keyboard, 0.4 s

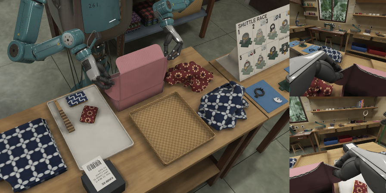R -78 818 753, 69 72 7, 2 7 -100, 0, tips 13 39 123, 20 50 125, 3 54 125. L 164 818 924, -30 72 -63, -93 -8 36, 0, tips 14 -40 124, 21 -52 126, 4 -54 125. Base. Camera 1012, 6 76 64, 100 -7 0

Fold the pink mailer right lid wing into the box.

R> d4 f5 w21 i2 e14 l5 middle 0 2 1 L> a21 f5 w2 k4 q14 j4 index 0 1 0
